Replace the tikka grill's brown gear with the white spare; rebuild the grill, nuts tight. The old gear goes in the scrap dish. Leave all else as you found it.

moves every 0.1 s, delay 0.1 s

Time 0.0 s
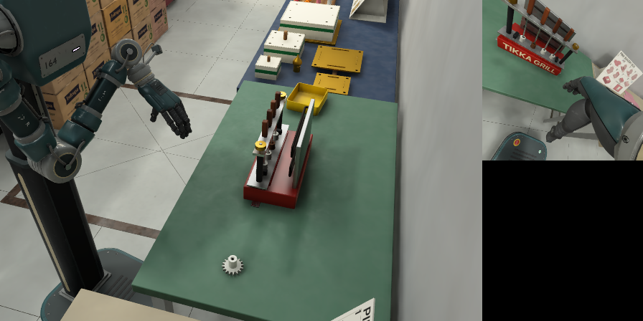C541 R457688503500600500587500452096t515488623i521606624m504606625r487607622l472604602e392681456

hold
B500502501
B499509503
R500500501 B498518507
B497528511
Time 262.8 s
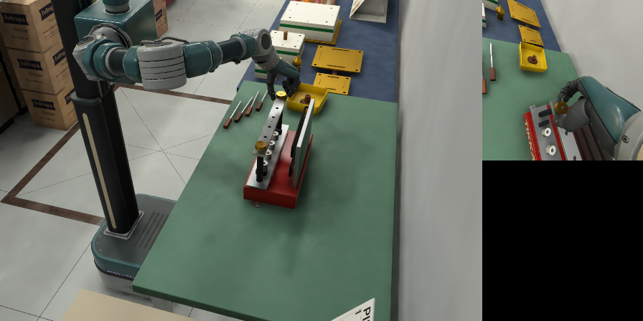C541 R537685539502600499586499552038t515521624i524573626m506573626r490540566l478539560e462622466

hold
hold
R498498501t500505500i500494500m500494500
R497497500500501501500
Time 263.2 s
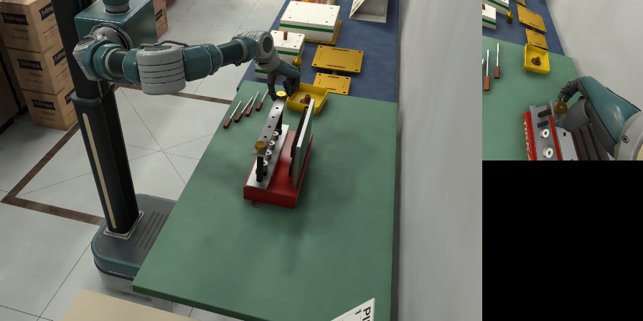C541 R537685539503600499584498555037t515521624i524573626m506573626r490540566l478539560e461624465

R498497500500502501500t500505500i500494500m500494500
R499499501499504500500t500504500i500494500m500494500
R499500502499509500500t500504500i500494500m500499499
R499500502500517500500t500504500i500499499e502488507
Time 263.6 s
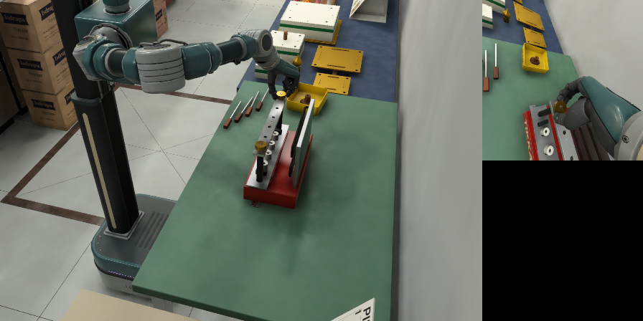C541 R536684539502600499586499551025t515526625i524566626m506567626r490540566l478539560e461623465

R499499501500528500500t501507498i499496498m500495498l500500499
R499499501500539500500t502513496i499493497m500490497r500500497l501500497
R499499502500548500500t502513496i498491498
R499499502500554499500t502514496i498490498m499490497r500500497l501501497
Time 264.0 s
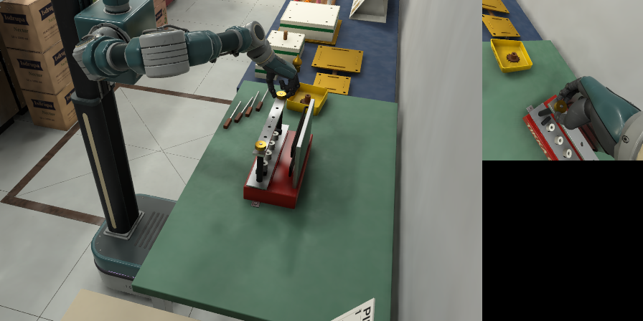C541 R536684539501600499600499509022t514528624i524565625m507567625r490540564l479539558e463617470

R499499501500557499500t503516495i498490497m499490496r500500497l501501497e526485544
R499499501500559500500t503518495i498489497m499489496
R499499501500559500500r500500497l500500498
R499499501500559500500t501516495i498490497m500491497r500501497l500500498
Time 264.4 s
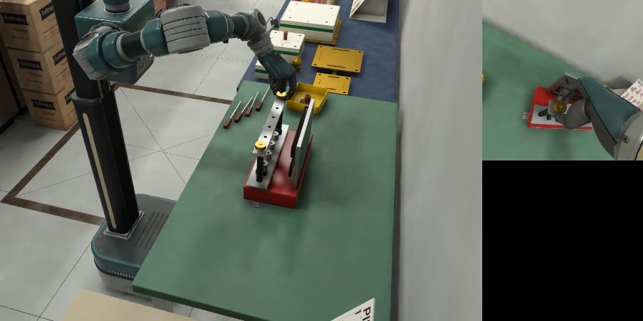C541 R536684539501600499574499433022t515529624i524565626m506565625r490540561l479540555e473611487

R499499501500559500500t501517495l500500498e522509544
R499499501500559500500t501512497i499492498m500493498r500501497l500501498
R498499500500559500500t501513496
R498499501500559500500t501516495i498491497m500492497r500501498l500501499
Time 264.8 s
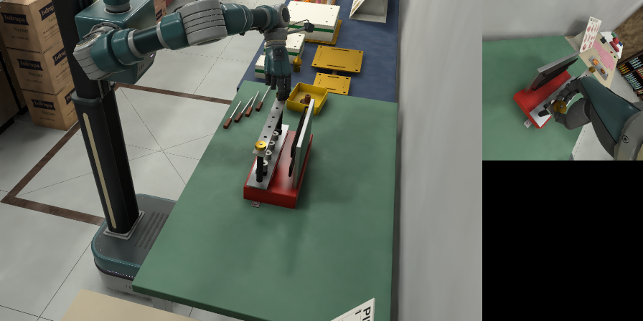C541 R537684539501600500498500400022t515528624i524564626m506566625r490541557l478540552e482614504

R498499500500559500500t501518495i498490497m500491497l500501499
R498500500501559500500t501519494i498489496r500501499e509516520
R497500500501558500500e506508517
R498499501500558499500i498490497
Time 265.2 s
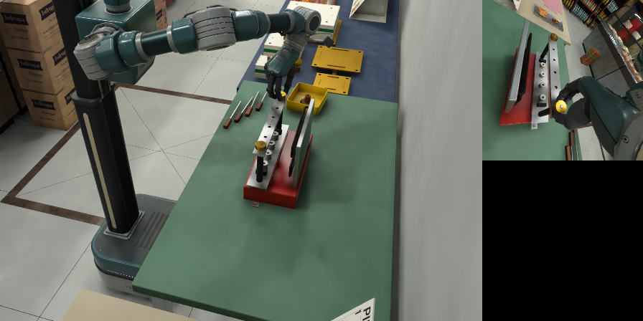C541 R537684539500600501423501436021t515528624i524564625m506565625r490542556l478542551e487622513

R498499501500559499500
R498500500501559499500e500517473
R497500500501559499500t501517495i498491497m500493497r499501500
R497500500501559499500t501515496i498493498m500494498
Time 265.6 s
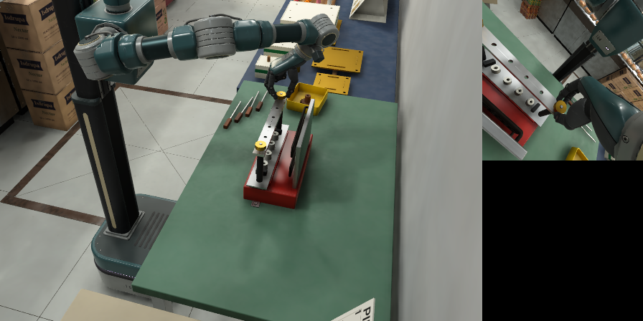C541 R536684539502600500401502515021t515528624i524563625m506565625r490542556l478542551e488626510

R498500500501559499500t502517495i498493498
R498500501501559500500t503519494i498492498m500492497
R498499501501559500500t503520494e471483453
R499499502501559499500i499491497
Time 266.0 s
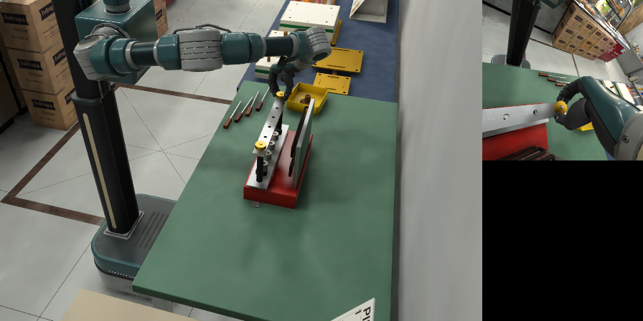C541 R536684539502600500446501584022t514527624i524563625m506565625r489543556l478542551e481625490

R499499502500560499500
R498499502500560499500
R499499503500559499500e469451500
R499500504500556499500
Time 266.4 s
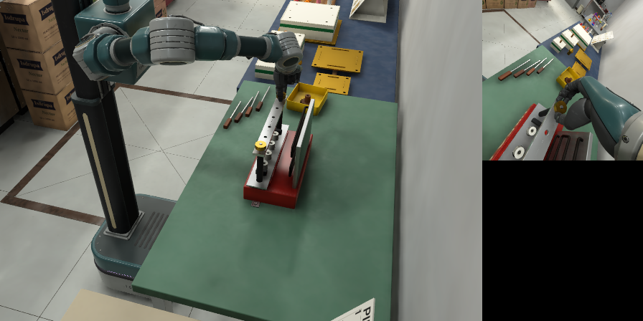C541 R536684539501600499528500596021t513528624i524563625m506565625r489543556l478542551e467613476

R499499502500538498500
hold
Rt506520494
hold
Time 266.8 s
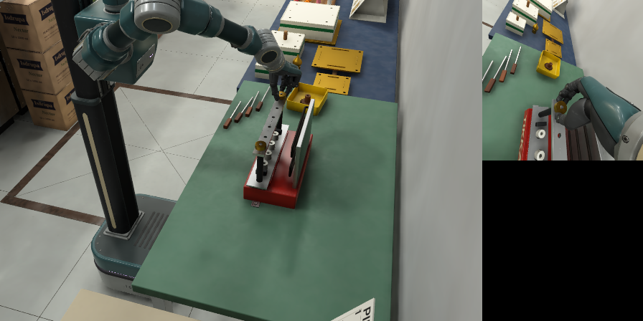C541 R536684539502600500567499574021t513528624i524563625m506565625r489543556l478542551e460596484

Rt504516495i498493498m500493497
R498500502t501506498i499497499m500497499
R499500502500498500500t499500500i500500499m500501500
R499501502500490500500t499499500i500501500m500501500
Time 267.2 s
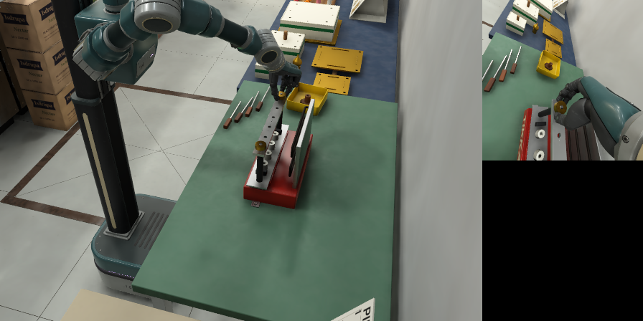C541 R536684539502600499566499575023t514527624i524563625m506565625r489543556l478542551e460596484

R499501501500480500500t499499500i500502500m500502500
R500501500499464500500t500499500i500503501m500503500
R501501500499450500500t500496500i500506500m500505500r500499501l500500501
R501501499500442501500t501494500i500507500m500506500r500498503l500499504
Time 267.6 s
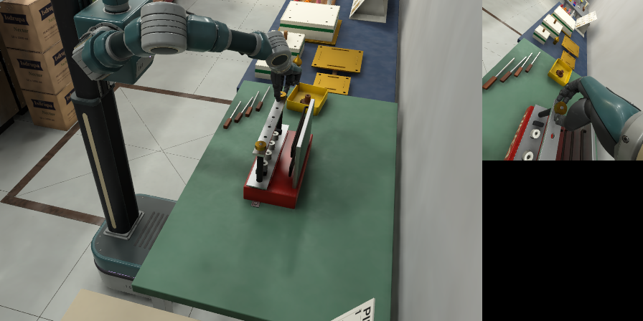C541 R536684539502600499533500594029t513524624i524566625m506568626r489543556l478542551e463606477

R500501500500439501500t502496500i500506500r501497504l500499503
R499501501500439500500t502499500r500499506l501498505e537529538
R498501502499439500500l501500503
R498500502499439500500r500499503l500500503
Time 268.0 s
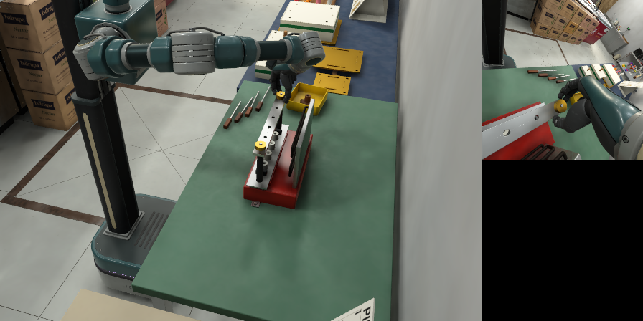C541 R537685539503600501441501580039t515520624i524573625m506576626r490541562l478540556e481625489

R498500500499440501500r500500502l500500502
R499499501499440501500r500500502
R499499502498439500500r500500502e512498551
R499499503498439500500l501500501e505486545
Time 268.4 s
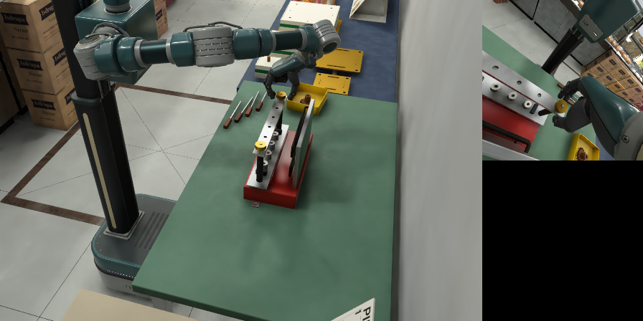C541 R537685539501600503402501518038t515520624i524573625m506574626r490540565l478540558e487629504

R499498502498440500500r500500501
R499499501499440500500e498489509
R499500500499439500500i500498500l500499501e498498490
R500500500500439499500e496497480
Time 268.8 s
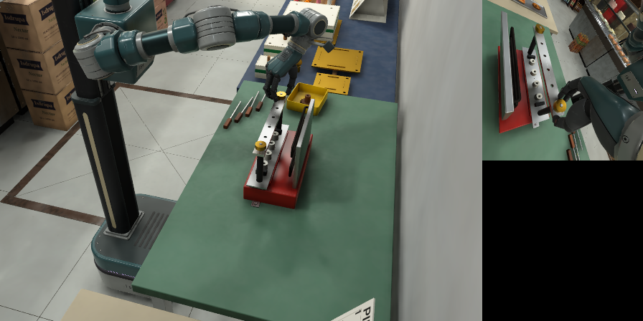C541 R537685539499600501431500428038t515520624i524573625m506574626r490540566l479540559e488623513

R500500501500440499500e490482482
R500500501500440499500
R499500502499440500500
R498500501499440500500i500501500
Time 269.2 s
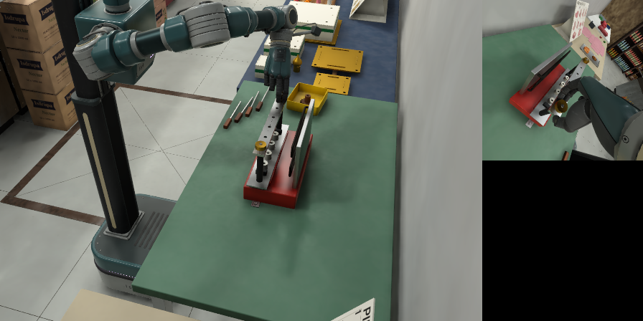C541 R537685539500600501500501400038t515520624i524573625m506573625r490540566l478539560e484617507

R498500501500440500500e481493457
R498499501500440500500
R499499501500443500500
R499499501500462499500
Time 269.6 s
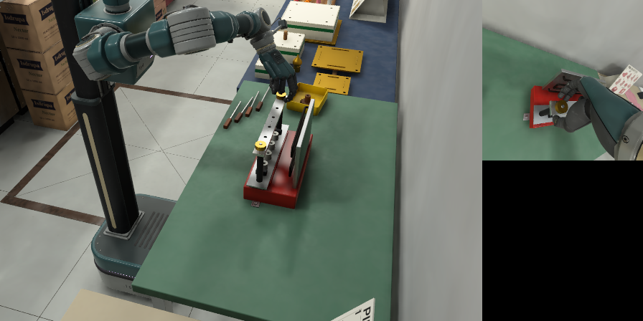C541 R537685540500600499576499435039t515520624i524574625m506573625r490540566l478539560e477613490

R499499501500484499500i500499500
hold
hold
R499499500500502500500t500502500i500498500m500497500
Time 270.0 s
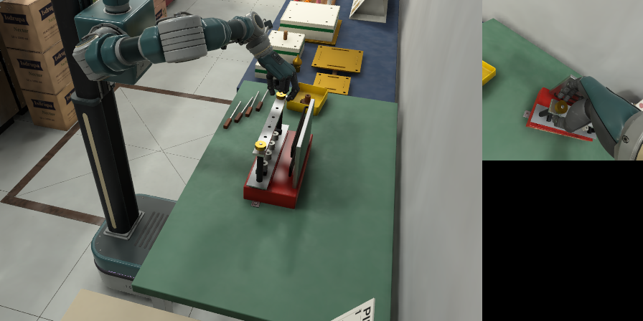C541 R537685540501600499590499456038t515520624i524573625m506573625r490540566l478539560e472614482

R499498499t500505500i500495500m500495500
R499499500500502500500i500495500m500495500
R500499501500504500500t500504500i500495500m500495500
R500500501500510500500t500504500i500495500m500495500
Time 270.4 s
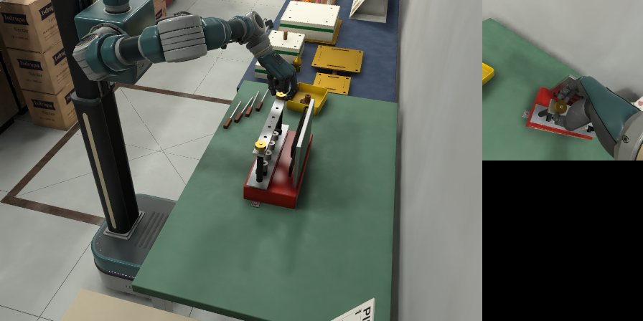C541 R536684539501600499588499453029t515524624i524568625m506569625r490540566l478539560e472614482

R500500501500517500500t500504500i500495500m500494500
R499500501500528500500t500499500i500494500m500500499
R499500501500539501500t501506499i499497499m500496498
R499500502500549501500t502520494i498491497m499490496r500500498l501501498
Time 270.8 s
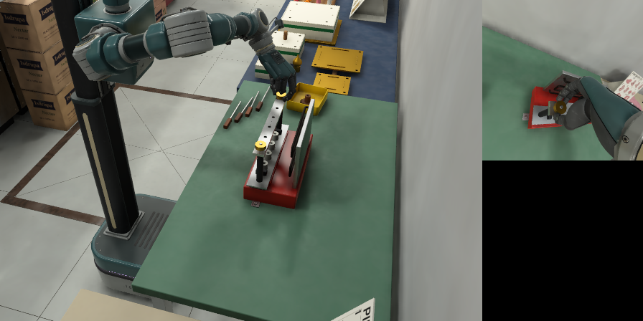C541 R537684539501600500570499428025t515525624i525564626m506566626r490540566l478539560e475614488

R499500501500555500500t503527491i498488496m499487495r500500497e520508539
R499499501500558500500t504529489i498486495m499486494l501500497
R499499501500558500500t504531488i497484494m500484493r500500497l501500497e514509537
R499499501500558500500t504532487i497483494m500483493r500500497e514518529
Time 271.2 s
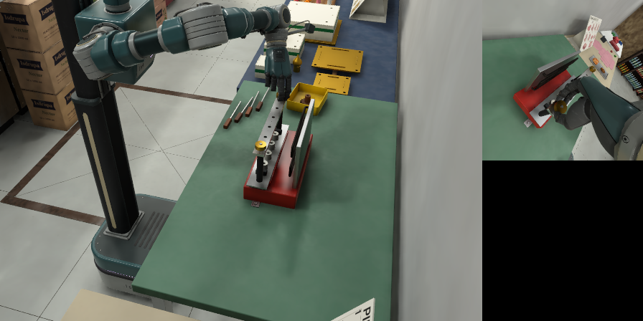C541 R537685539500600501487501401021t515528624i525563625m506565625r490540563l479539557e484618507

R499499501500558500500t504533486r500500497l500500498
R498500500501559500500i496482493m499482492r500500497l500500498e510514521
R498500500500559500500t505533486i496483493l500500498e504504520
R498499501500559500500r500501497l500501498
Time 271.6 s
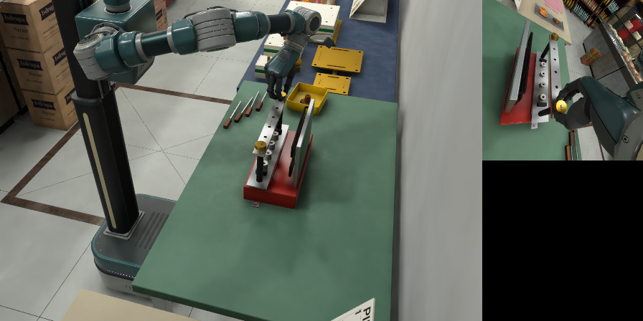C541 R537685539500600501423501436020t515529624i524563625m506565625r490540560l479540554e488623513

R499499501501558500500
R498500500501558500500e501520472
R498500500500559499500r500501499l500501498
R498500500500559499500
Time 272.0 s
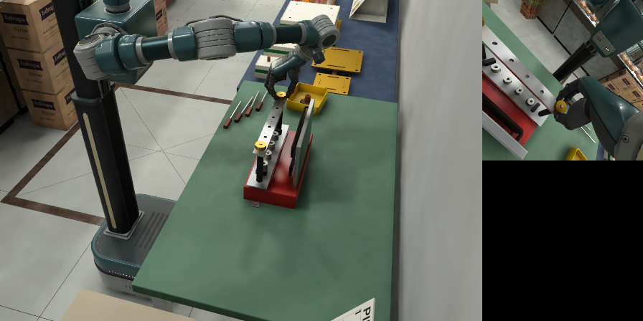C541 R537685539501600501401501514020t515529624i525563625m506565625r490541557l478541553e488627510

R498500501500558500500
R499500502501553500500r499501499
R499499502501547500500
R500499503501541500500t512533486r500501499
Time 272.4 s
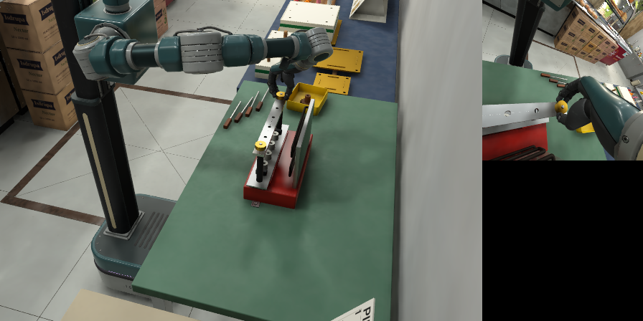C541 R536685538502600501440500580020t509529623i525562625m506566625r490542556l478541551e482626490

R501499504501536499500
R503499504500531499500t512533486i497488496m499479491e481485481
R503498503500526499500
R503498503500516499500t514534485m498478490
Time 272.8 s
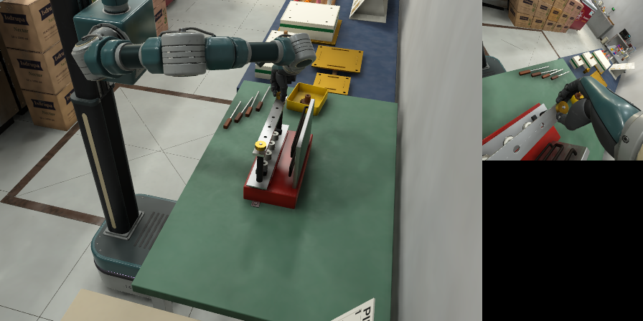C541 R535685538501600501485499599019t509529623i525560624m508567626r490543556l478541551e473621479

Ri496486494m497480491
R501499502
hold
Rt512527490i497489496m500485494
R501499502499501499500t504509498i499496499m500495498
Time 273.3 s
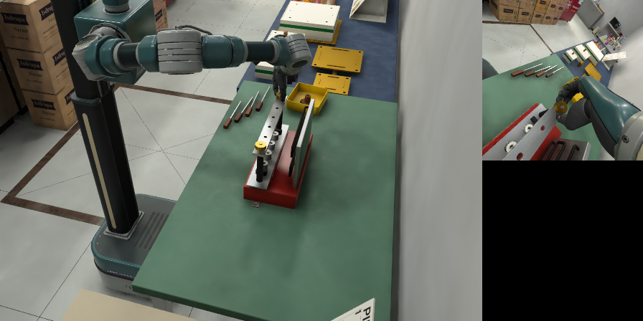C541 R536684539502600501494499600020t510528624i525561625m506566625r490543556l478541551e471619477

R501499502499502499500t500499500i500501500m500501500
R501499502499501499500t500499500
Rt500499500i500502500m500502500
R500500501499499500500t500499500i500501500m500503500
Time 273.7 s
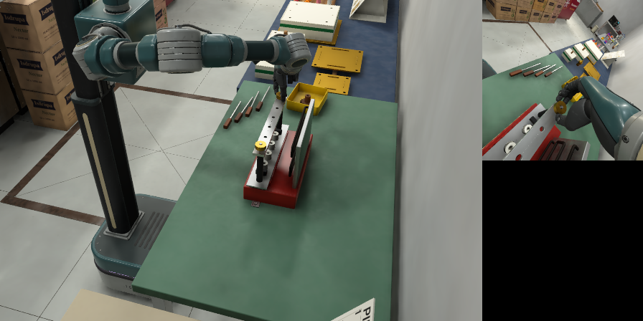C541 R536684539502600501495499600025t510525624i525564625m506567626r490543556l478541551e471619477

R499498501t501496500i500506500m500506500r500499501l500499501
R497487502500496500500t503492500i499511500m500508500r500497503l501498503
R494477503500491500500t504494500i498510500m500505500r500498506l501498505
R489482507499478501500t503497500i499505500
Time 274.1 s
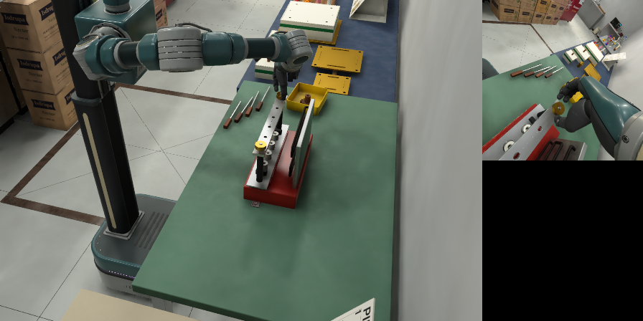C541 R536681539502600501491499600038t512520624i525572625m506574626r490540558l478540553e471618477

R484494511499463502500t502500500r500500503
R482503513499454502500i500499500r500500502l500501503
R482505513499452502500t501501500r500500502
R481506512498452501500r500500502l500500503
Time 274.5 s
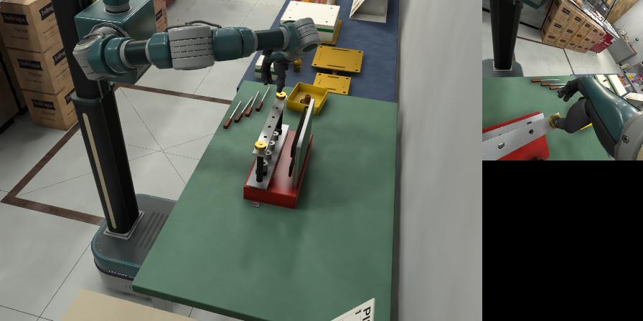C541 R530679543500600500442500582041t514519624i524574625m506575626r490540563l479540557e476620484

R480507512498452501500r500500502e518505534
R480509512498452501500r500500502e515502534
R481510512498452501500
R482512512498452501500
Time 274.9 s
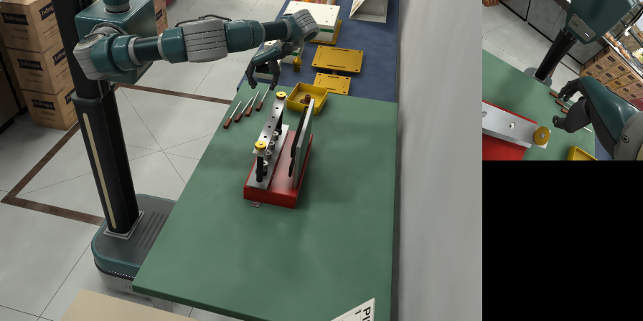C541 R521683548500600497401501517040t515519624i524574625m506575626r490540565l478539559e484622500

R482514512498452501500
R482515511498452500500
R482517511499452500500
R483518510499453500500
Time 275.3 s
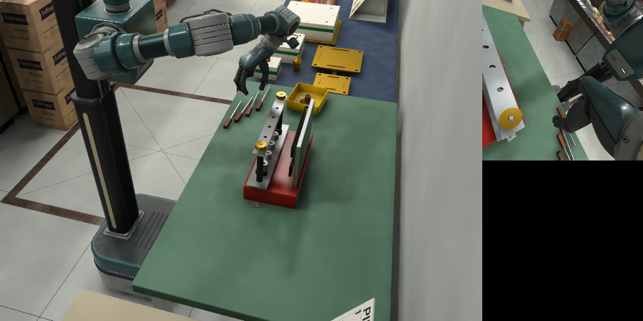C541 R515688552502600495410500457040t515519624i524574625m506575626r490540566l478539559e486623507

R483519510499453500500e503505508
R484520509499452499500e503508503
R484522509500452499500e503508503
R484523509500453499500
